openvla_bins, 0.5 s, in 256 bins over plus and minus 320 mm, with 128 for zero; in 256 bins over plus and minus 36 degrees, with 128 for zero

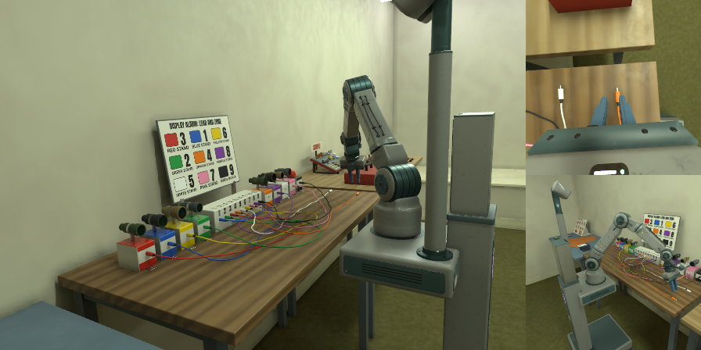R 441 26 1762, 22 86 46, 87 5 -50, 20. Base. Camera 440, -5 -98 -18

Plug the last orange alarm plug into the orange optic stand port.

130 131 128 128 131 129 47 128 128 128
